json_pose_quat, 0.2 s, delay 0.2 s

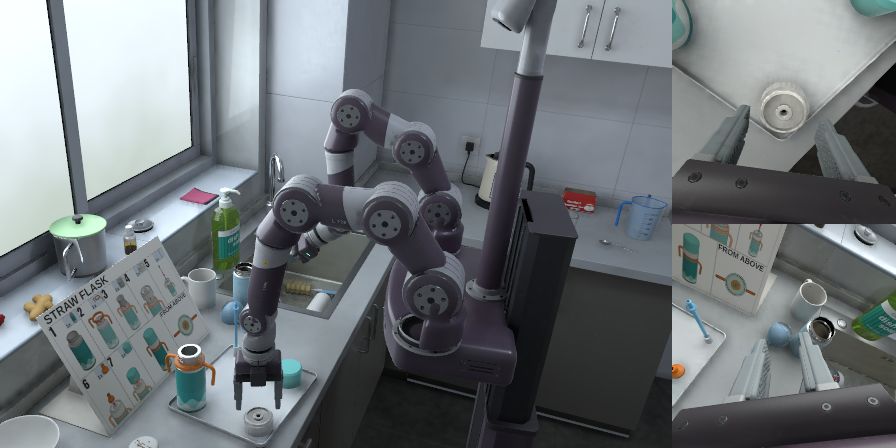R 464 -202 230, 78 -3 -62, 29 -87 41, 34. L 397 164 74, -1 0 -100, -96 -28 1, 73. Base. Camera 104 1162 995, 13 -90 -42, -98 -18 6
{"right": {"position": [0.464, -0.202, 0.230], "rotation": [0.124, 0.871, 0.228, 0.417], "gripper": 0.034}, "left": {"position": [0.397, 0.164, 0.074], "rotation": [0.002, 0.799, -0.601, -0.002], "gripper": 0.073}, "base": [0.000, 0.000, 0.000]}

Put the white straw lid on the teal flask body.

{"right": {"position": [0.464, -0.203, 0.230]}, "left": {"position": [0.396, 0.165, 0.038], "rotation": [0.000, 0.799, -0.601, -0.002], "gripper": 0.080}}
